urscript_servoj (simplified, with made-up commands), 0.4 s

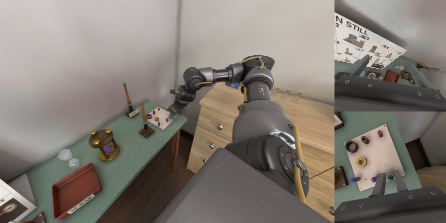R joints 121 70 -124 125 -65 -13 -41, 481 -430 31, 40 2 -92, 4 -100 0, 26. L joints 155 -14 113 120 77 18 -164, 488 347 328, 59 -23 -78, 22 -88 43, 110. Torso joints 534. Base. Head -42 39. Camera 114 -58 492, 58 -52 -63, -67 -74 0
right: servoj([2.1047, 1.2151, -2.1692, 2.1771, -1.1266, -0.2201, -0.7083])
right: rq_move(195)
left: servoj([2.6996, -0.2503, 1.9780, 2.0923, 1.3419, 0.3171, -2.8670])
left: rq_move(0)
set_torso([0.534])
set_base([0.000, 0.000, 0.0000])
set_head([-0.7325, 0.6856])

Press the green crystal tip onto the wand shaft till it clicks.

right: servoj([2.1037, 1.2160, -2.1691, 2.1758, -1.1257, -0.2197, -0.7104])
right: rq_move(255)
set_base([0.000, 0.000, 0.0005])
set_head([-0.7306, 0.6854])
